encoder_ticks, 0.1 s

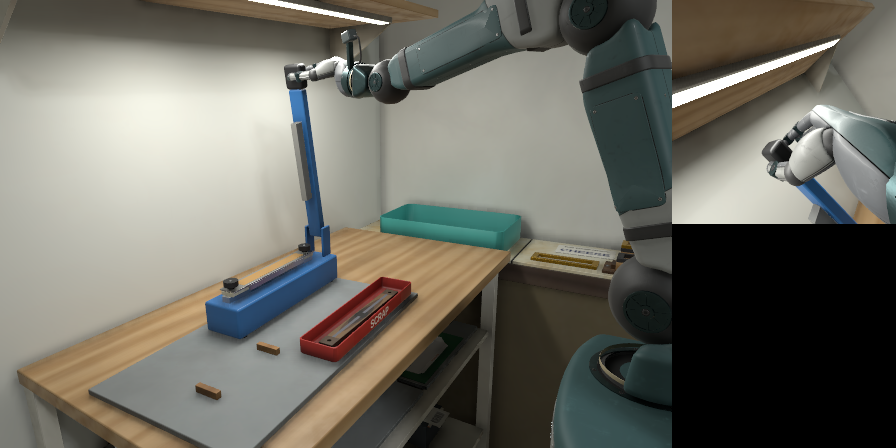R joints 19 11 96 -20 77, 718 -186 475, 95 29 -8, 30 -93 22, 12, tips 16 28 124, 15 65 125, 7 45 63. Torso joints 486. Base. Camera 100 649 435, 52 -81 -26, -85 -53 -4
2262,2170,3136,1817,2923,12,16,28,124,15,65,125,7,45,63,486,0,0,2048

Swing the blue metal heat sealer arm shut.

2208,2148,3178,1796,2827,0,16,40,120,17,53,121,7,45,63,486,0,0,2048
